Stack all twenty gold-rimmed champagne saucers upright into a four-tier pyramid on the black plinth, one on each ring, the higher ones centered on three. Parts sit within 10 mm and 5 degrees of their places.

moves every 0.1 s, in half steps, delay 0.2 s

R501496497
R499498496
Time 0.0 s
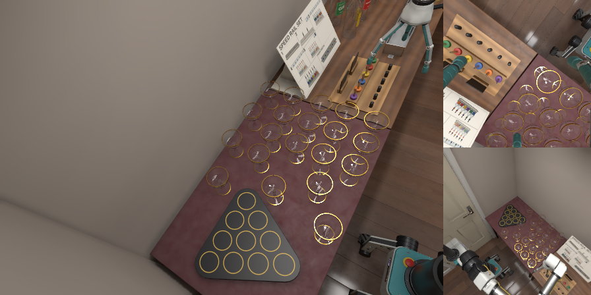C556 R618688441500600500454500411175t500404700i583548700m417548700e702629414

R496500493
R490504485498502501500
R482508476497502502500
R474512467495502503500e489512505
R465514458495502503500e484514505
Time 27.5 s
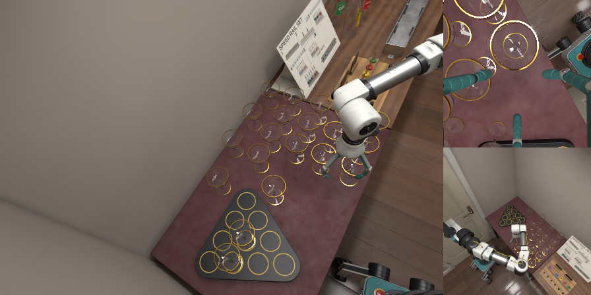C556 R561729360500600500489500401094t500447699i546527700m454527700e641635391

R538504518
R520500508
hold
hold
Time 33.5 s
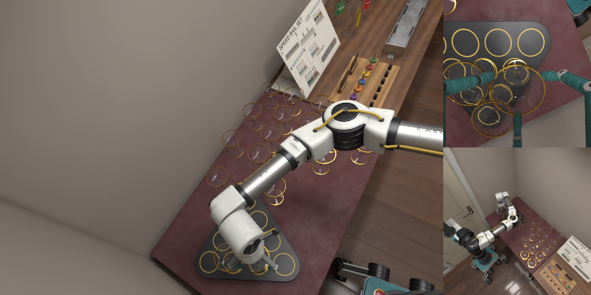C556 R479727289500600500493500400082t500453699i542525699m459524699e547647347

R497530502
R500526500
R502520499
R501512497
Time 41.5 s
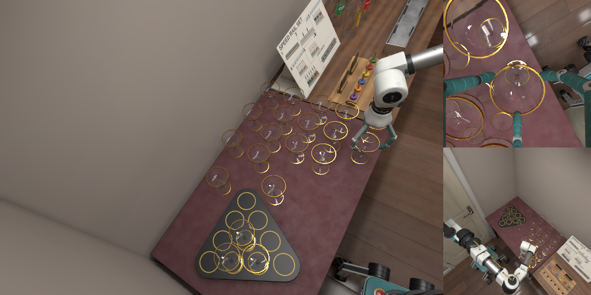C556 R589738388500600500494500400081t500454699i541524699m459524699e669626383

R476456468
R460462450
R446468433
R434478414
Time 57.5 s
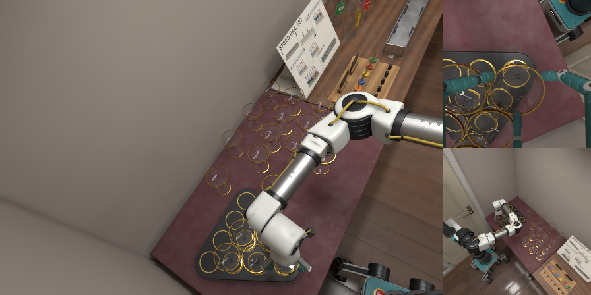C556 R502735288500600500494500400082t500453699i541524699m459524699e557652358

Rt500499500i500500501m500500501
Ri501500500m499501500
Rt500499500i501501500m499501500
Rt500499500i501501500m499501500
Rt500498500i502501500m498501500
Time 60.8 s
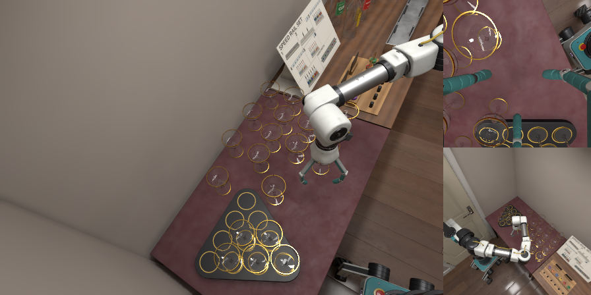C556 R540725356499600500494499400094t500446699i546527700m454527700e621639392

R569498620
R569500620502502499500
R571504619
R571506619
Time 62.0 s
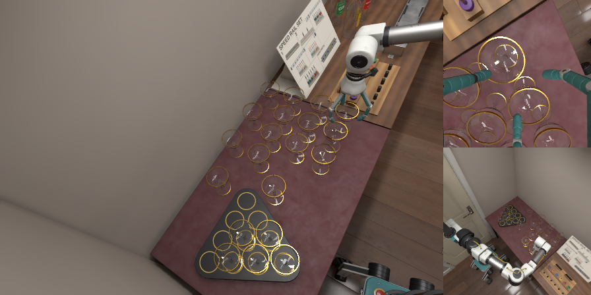C556 R577730421500600499493499400094t500446699i546527700m454527700e656630388

R512500518
R506498506
hold
hold
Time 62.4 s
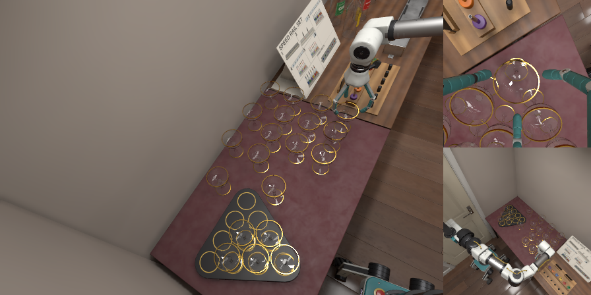C556 R581731428500600500493500400094t500446699i546527700m454527700e657630388

hold
R499510496t500498500i503501500m497501500
R499524496
R499536496i502501500m498501500
R499536498
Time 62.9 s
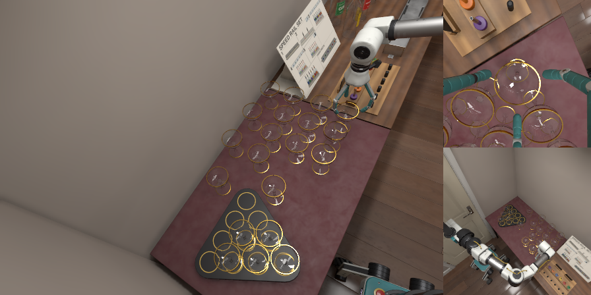C556 R581732428500600500493500400096t500445699i547527700m453527700e656631388

R501528497
R502516496
R502506496
hold
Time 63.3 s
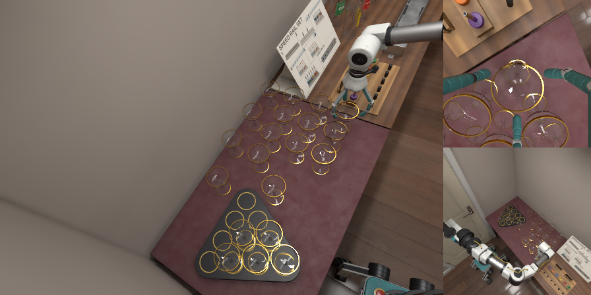C556 R581739428500600500493500400098t500445699i548528700m452528700e654632389

hold
hold
Rt500506500i495497500m505497500
Rt500512500i490494500m510495500
Rt500511500i490494500m510494500
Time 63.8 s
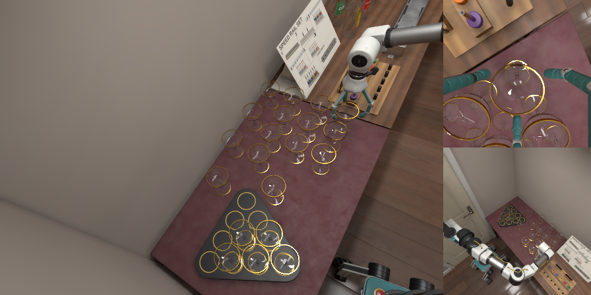C556 R581739428500600500493500400096t500446699i547527700m453527700e654632389

Rt500503500i497498500m503498500
Rt500508499i489494498m511493498
Rt500515498i481489497m519488497
R501492497t500517498i479488497m521487497
R501480497t500516498i479488497
R501462497m521488497
R501438497t500515498
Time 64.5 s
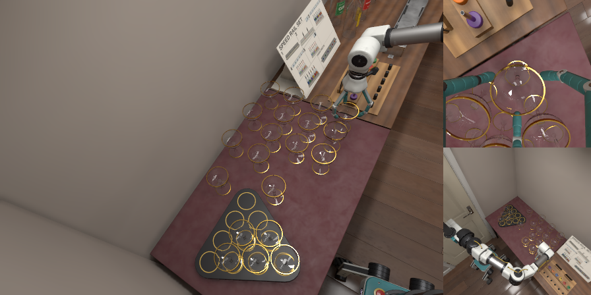C556 R581739428500600500493500400082t500454699i541524699m458524699e655632388

R501412497
R499388496
R495376489
R488376482
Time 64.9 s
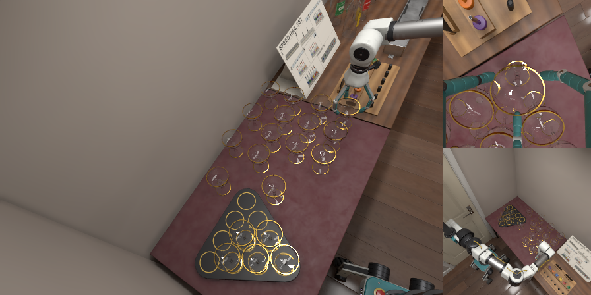C556 R581728429500600500493500400082t500454699i541524699m458524699e658629388

R472388468
R455404453
R438422435
R421438420
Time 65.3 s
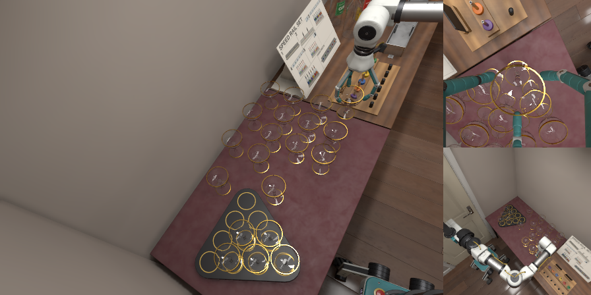C556 R578708425500600500493500400082t500454699i541524699m458524699e659627387

R412450410i479490496
R406456404
R405458402e424498519
R405458402e419494515
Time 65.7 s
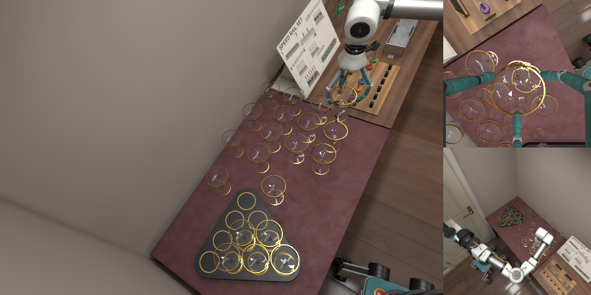C556 R566699414500600500493500400082t500454699i541524699m458524699e652628389

R405456402e412494512
R405458400e406496509
R405464400
R405472402
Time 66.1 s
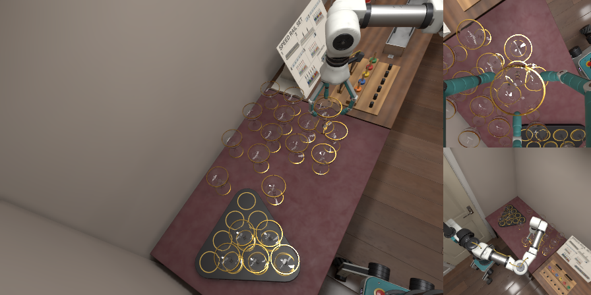C556 R547691395500600500493500400082t500454699i541524699m458524699e633628393

R405484402
R405494402m522488496
R404508401
R406518401
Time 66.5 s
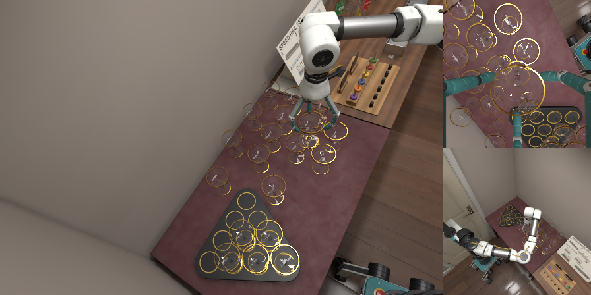C556 R532687381500600500493500400082t500454699i541524699m458524699e619628392

R406526401
R406530401
R405532402e394510459
R404532401
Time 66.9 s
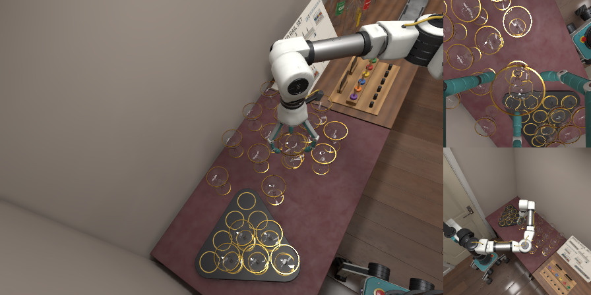C556 R513691362501600500493500400082t500454699i541524699m458524699e594630387

R405530402499500503500
R407534403
R416542412
R428556423i479489497m523489496
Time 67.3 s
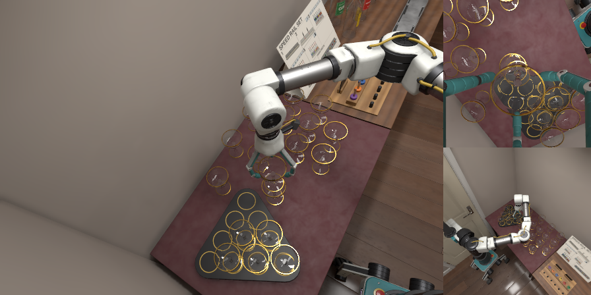C556 R496697345501600500493500400082t500454699i541524699m458524699e575632378

R444572441
R463588458
R478594474
R491592487
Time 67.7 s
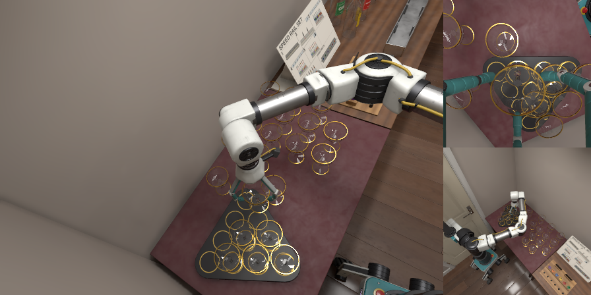C556 R484706333500600500493500400082t500454699i541524699m458525699e565636370

R497576495
R501556497
R502532499
R502514496
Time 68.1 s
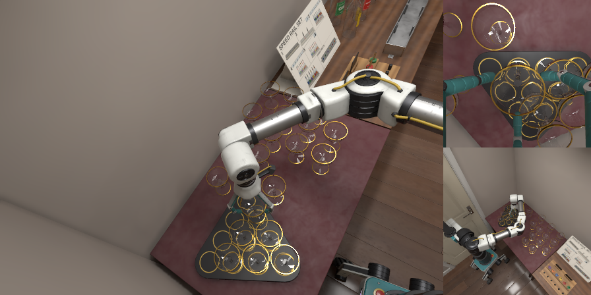C556 R481724330500600500493500400082t500454699i541525699m458525699e563645366

hold
R502498496
hold
hold
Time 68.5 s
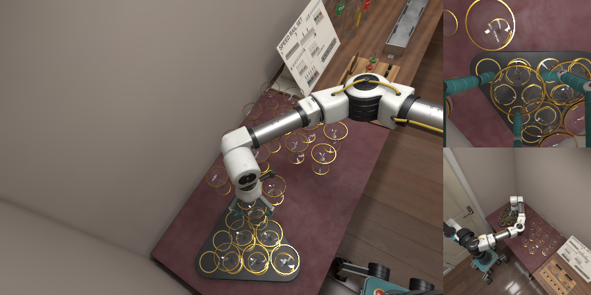C556 R481727330500600500493500400082t500454699i541525699m458525699e563646366

R502508499500502500500
R503518498
R503528498
R502528496
R502524496
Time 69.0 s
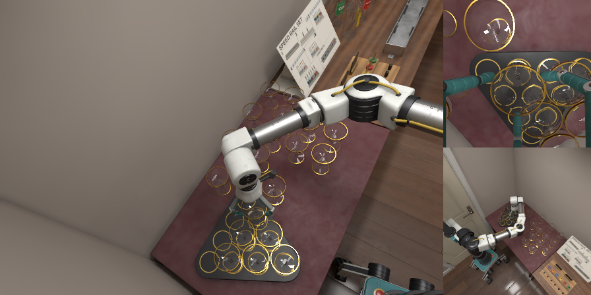C556 R481729331500600500492500400082t500454699i541525699m458525699e563647366

R502518496
R502512496
R501506497
R501502497
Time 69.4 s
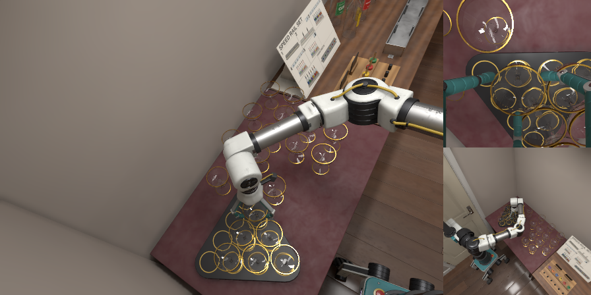C556 R481734330500600500492500400082t500454699i541525699m458525699e563650365

hold
hold
Rt500511499i484492498m516491498
Rt500504500i494497500m506497500
Rt500499500i501500500m499500500
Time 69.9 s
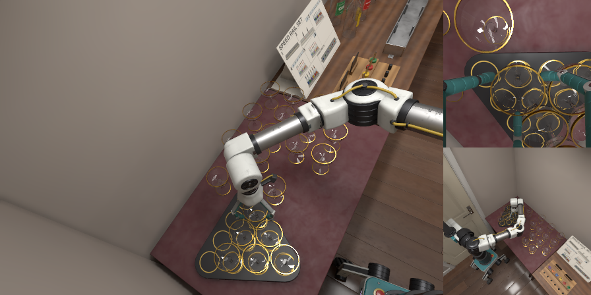C556 R481735330500600500492500400082t500454699i541525699m458525699e563650365

Rt500499500i501501500m499501500
Rt500498500i501501500m499501500
Rt500498500i502501500m499501500
Rt500495500i504502500m497502500
Ri503501500m497501500
Rm498500500
Rm500499500
hold
Rt500499501
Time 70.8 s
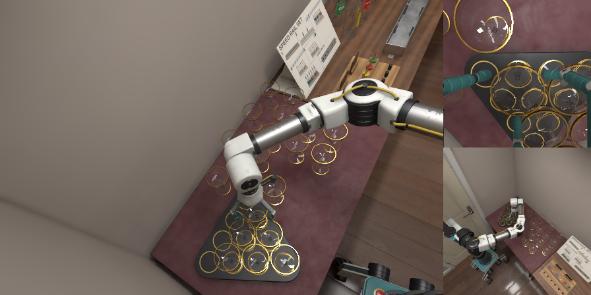C556 R481735330500600500492500400094t500446700i546527700m453527700e563650365

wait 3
R501488497
R501476497
R501462497
R503454498
R502454499
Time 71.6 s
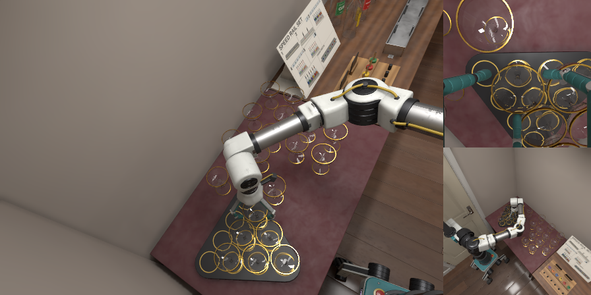C556 R481732330500600500492500400094t500446700i546527700m453527700e563649366

R501460497
R501474497
hold
hold
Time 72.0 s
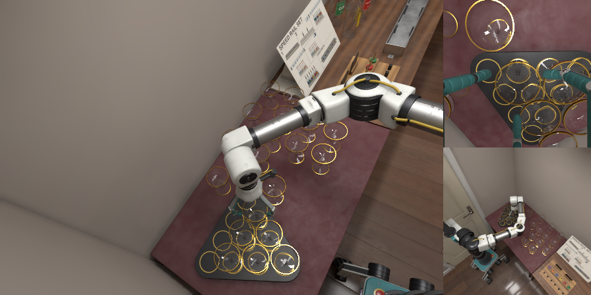C556 R481726330500600500492500400094t500446700i546527700m453527700e563646367

hold
B500500501
B504496509
B512487525
B520477542
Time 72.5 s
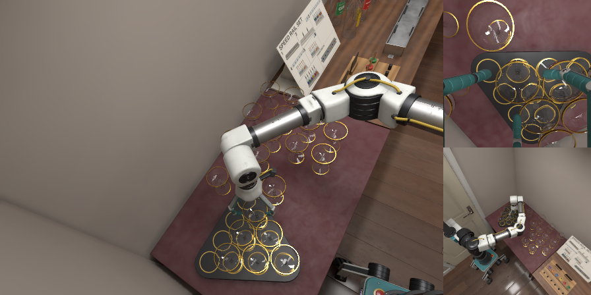C556 R481725330500600500492500400094t500446700i546527700m453527700e562645367

B526470555
B530466562
B532465565
B530467562
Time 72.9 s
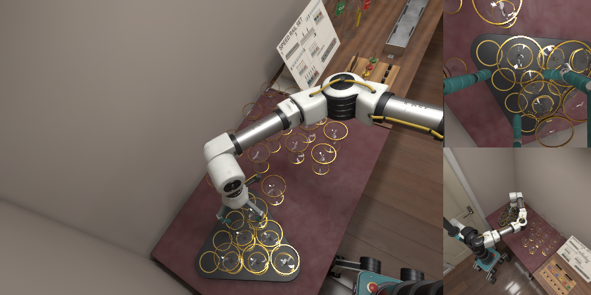C556 R469725325500600500503500400094t500446700i546527700m453527700e546645371

B526472554
B520479541
B512488525
hold
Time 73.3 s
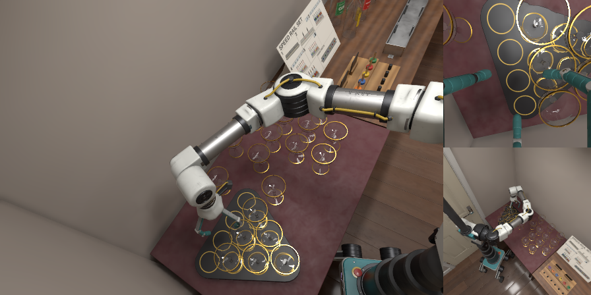C556 R449725317500600499523499403094t500446700i546527700m453527700e513645375

hold
hold
hold
R501500504500502500500
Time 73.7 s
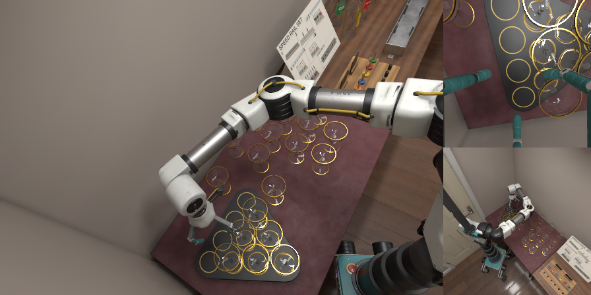C556 R447725313500600500526500403094t500446700i546527700m453527700e510645374

hold
hold
hold
hold
